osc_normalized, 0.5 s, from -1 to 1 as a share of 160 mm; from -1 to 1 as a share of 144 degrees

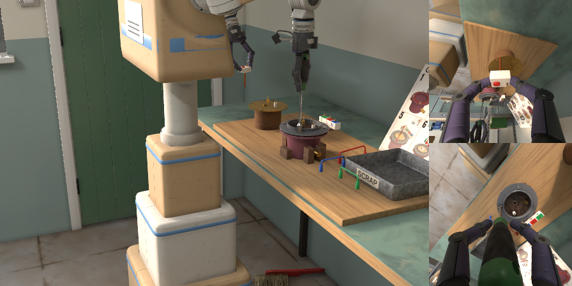R 304 -165 249, 0 0 -100, 75 66 0, 31, tips 0 -23 146, 0 25 147. L 332 270 218, 13 -47 -88, 97 26 0, 31, tips 0 24 146, 0 -23 146. Base. Camera -451 -1400 591, 35 87 -34, 93 -37 -1

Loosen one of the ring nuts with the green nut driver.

[0.001, 0.002, -0.002, -0.002, 0.000, -0.005, 0.87, 0.000, 0.076, -0.018, 0.000, -0.102, -0.032, 0.000, 0.000, 0.000, 0.000, 0.000, 0.000, 0.75, 0.000, 0.000, 0.000, 0.000, 0.000, 0.000, 0.000, 0.000, 0.000]
